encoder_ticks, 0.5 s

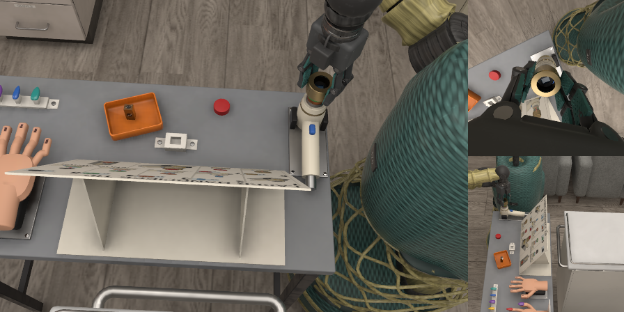R joints 117 37 110 135 131 98 -129, 355 -45 150, 0 0 -100, -81 58 0, 47. Torso joints 395. Camera 489 485 844, 2 -46 -89, -99 -11 4
3375,2469,3305,3589,3541,3163,583,47,395

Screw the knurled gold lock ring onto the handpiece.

3368,2470,3298,3599,3530,3155,586,38,395
